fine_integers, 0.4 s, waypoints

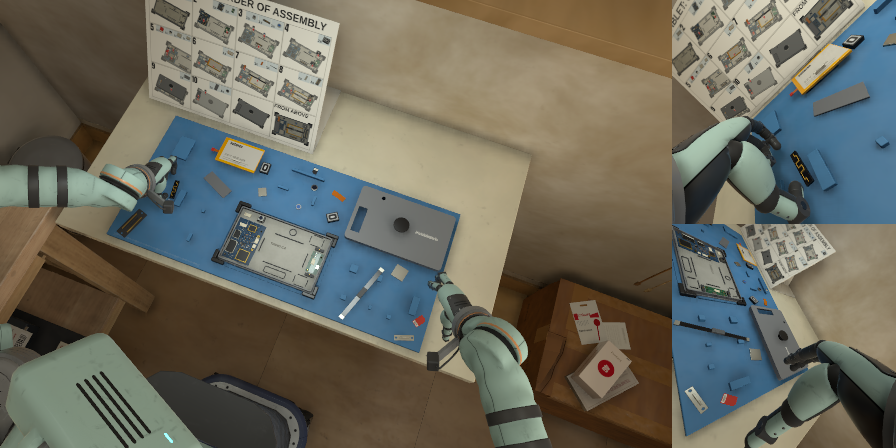R 467 -344 124, 0 0 -100, 87 50 -1, 81, tips 13 -10 103, 18 89 104, 3 90 105. L 537 271 25, -1 0 -100, -98 -19 1, 29, tips 13 -10 91, 13 -68 92, 6 -37 62. Base. Camera 223 -206 996, 35 10 -93, 36 -93 3
46739,-34408,12359,-15711,-27195,94,8060,1263,-1041,10328,1784,8902,10427,339,8964,10527,53711,27081,2515,24148,-19990,-78,2945,1293,-1041,9115,1287,-6798,9155,557,-3693,6201,0,0,0

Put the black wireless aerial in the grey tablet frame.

46725,-34394,12365,-15711,-27194,95,8060,1258,-1031,10331,1785,8896,10429,337,8960,10529,53777,26412,463,24257,-19922,78,2931,1293,-1057,9099,1287,-6737,9119,558,-3694,6212,-1,0,0
